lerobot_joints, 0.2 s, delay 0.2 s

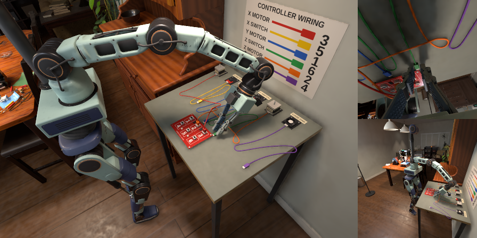R joints 19 80 -7 41 -7 91 -23, 501 -253 854, -57 -2 -82, 4 -100 0, 18. Torso joints 430. Base. Camera 227 -716 1507, 16 66 -73, 92 -36 -12
{"j1.pos": 19.1, "j2.pos": 79.9, "j3.pos": -6.7, "j4.pos": 41.4, "j5.pos": -6.9, "j6.pos": 91.1, "j7.pos": -22.5, "grip.pos": 13, "t1.pos": 429.9, "forward.pos": 0.0, "left.pos": 0.0, "turn_left.pos": 0.0}

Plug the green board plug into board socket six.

{"j1.pos": 19.1, "j2.pos": 80.2, "j3.pos": -6.7, "j4.pos": 42.2, "j5.pos": -7.0, "j6.pos": 89.9, "j7.pos": -22.5, "grip.pos": 13, "t1.pos": 429.9, "forward.pos": 0.0, "left.pos": -0.1, "turn_left.pos": 0.0}
